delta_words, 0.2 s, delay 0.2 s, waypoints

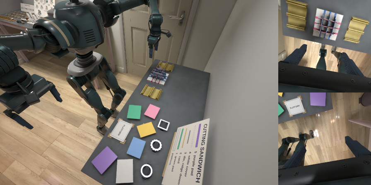R -324 382 253, 0 100 0, -43 0 -90, 110. L 103 492 816, 1 100 0, -42 0 -91, 96. Base. Camera 1513, 0 75 67, 100 0 0

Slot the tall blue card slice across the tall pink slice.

R right 0 L left 7 up 4 away 3 tipaway 0 open 14 B501499500
